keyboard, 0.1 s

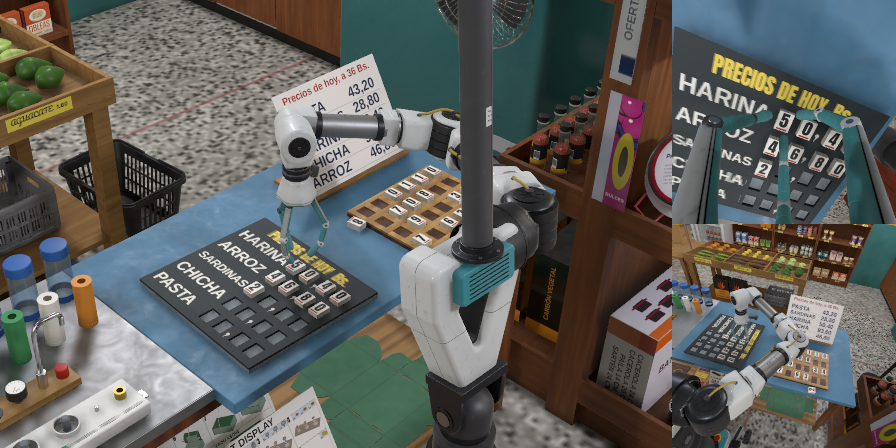R -79 1325 1796, -1 100 0, 56 0 -83, 42, tips 0 -27 200, 24 14 200, -24 13 200. Base. Camera 1383, 0 57 82, 100 -1 0

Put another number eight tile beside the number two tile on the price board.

> d20 w18 q5
